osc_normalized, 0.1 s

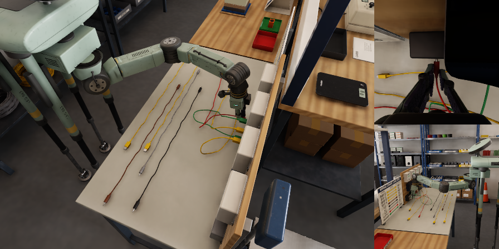R 846 155 870, 19 11 -98, 0 -99 -11, 12. Base. Camera 882 -548 1664, -23 56 -79, 92 38 0

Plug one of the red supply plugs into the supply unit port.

[0.017, -0.001, 0.002, 0.000, 0.000, 0.000, 1.00, 0.000, 0.000, 0.000]
